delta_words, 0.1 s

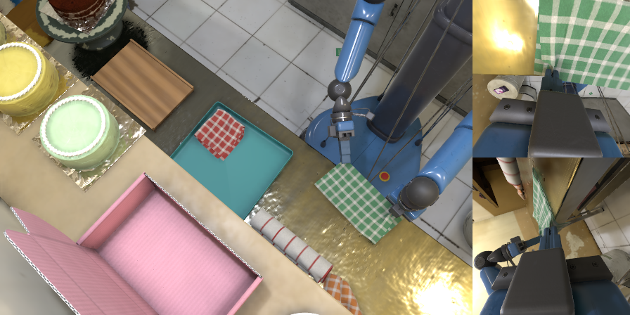R 285 1240 416, 8 38 -92, -2 93 38, 2. L 419 1233 248, 1 100 -1, -63 1 78, 2. Base. Camera 2078, -5 94 33, 100 5 0

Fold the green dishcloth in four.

R down 1 tipaway 0 close 1 L down 1 close 1
